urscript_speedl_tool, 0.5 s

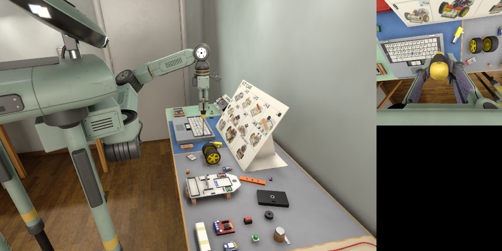R 53 364 955, 0 100 1, 4 1 -100, 31. Base. Camera 555, -2 44 90, 100 5 0

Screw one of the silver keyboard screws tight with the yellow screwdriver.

speedl(in_tool([-0.002, 0.005, 0.000, -0.01, 0.00, 2.16]), a=5)
rq_move(209)
set_base([0.000, 0.000, 0.000])
